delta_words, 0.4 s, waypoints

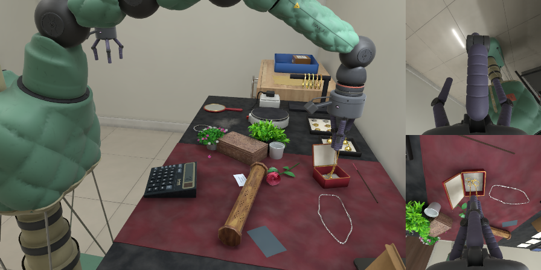R 362 362 718, 0 100 0, 62 0 -78, 2. L -392 243 1269, 0 100 0, 98 0 -21, 102. Camera 477, 0 42 91, 100 0 0

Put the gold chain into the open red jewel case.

R down 68 tipaway 0 close 2 L right 0
